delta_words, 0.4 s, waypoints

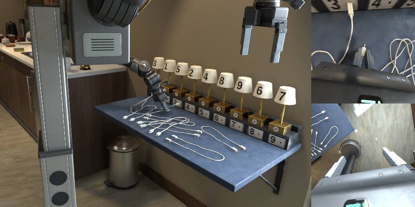R 281 112 752, 0 100 0, 35 0 -94, 110. L 81 574 1558, 42 89 17, 37 0 -93, 12. Base. Camera 604, 1 33 94, 100 -3 0

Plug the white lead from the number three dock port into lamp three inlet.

R right 0 L left 20 up 63 away 44 ccw 6 close 12
